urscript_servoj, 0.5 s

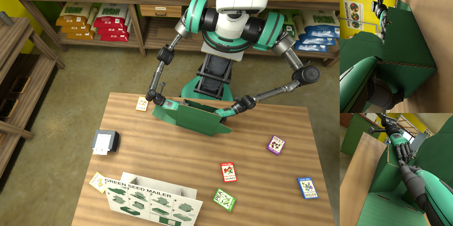R joints 46 27 -22 72 98 -84 -70, 547 -119 793, -7 48 -88, 11 88 47, 26, tips 51 105 74, 26 139 103, 4 153 102, -17 145 97, -40 121 86. L joints 68 61 -77 113 49 -17 -24, 570 106 821, 69 -8 -72, -14 96 -25, 27, tips 15 -31 123, 21 -73 125, 4 -72 125, -13 -70 122, -27 -72 109. Torso joints 182. Base. Camera 975 16 1778, -36 -18 -91, -37 93 -4
servoj([0.8020, 0.4791, -0.3811, 1.2651, 1.7186, -1.4599, -1.2301]) # right
rq_move(186) # right
set_thumb([0.051, 0.105, 0.074]) # right
set_index([0.026, 0.139, 0.103]) # right
set_middle([0.004, 0.153, 0.102]) # right
set_ring([-0.017, 0.145, 0.097]) # right
set_little([-0.040, 0.121, 0.086]) # right
servoj([1.1837, 1.0639, -1.3370, 1.9684, 0.8584, -0.3023, -0.4236]) # left
rq_move(184) # left
set_thumb([0.015, -0.031, 0.123]) # left
set_index([0.021, -0.073, 0.125]) # left
set_middle([0.004, -0.072, 0.125]) # left
set_ring([-0.013, -0.070, 0.122]) # left
set_little([-0.027, -0.072, 0.109]) # left
set_torso([0.182])
set_base([0.000, 0.000, 0.0000])

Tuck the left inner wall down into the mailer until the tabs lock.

servoj([0.8108, 0.4698, -0.3981, 1.2294, 1.7060, -1.4683, -1.2242]) # right
rq_move(181) # right
set_thumb([0.050, 0.105, 0.075]) # right
set_index([0.026, 0.143, 0.097]) # right
set_little([-0.040, 0.119, 0.090]) # right
servoj([1.1718, 1.0292, -1.3296, 1.9499, 0.8102, -0.3611, -0.4102]) # left
rq_move(240) # left
set_thumb([0.018, -0.045, 0.118]) # left
set_index([0.021, -0.061, 0.123]) # left
set_middle([0.004, -0.066, 0.124]) # left
set_ring([-0.012, -0.067, 0.121]) # left
set_little([-0.027, -0.068, 0.109]) # left
set_base([0.000, 0.000, 0.0005])
